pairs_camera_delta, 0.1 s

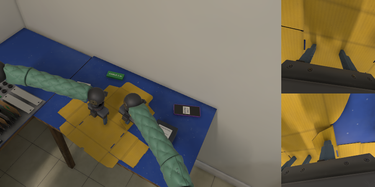R -71 155 1297, -16 55 82, 79 57 -23, 0. L -229 142 1331, -5 62 78, 80 49 -34, 70. Base. Camera 1154, 5 -62 -78

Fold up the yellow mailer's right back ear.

R: position x=-7 y=+7 z=+16 rotation rx=+0.1 ry=+0.1 rz=+0.0 | L: position x=-2 y=+8 z=+11 rotation rx=-0.1 ry=+0.0 rz=+0.2 grip=+1 | base forward=+0 left=+0 turn_left=+0.0
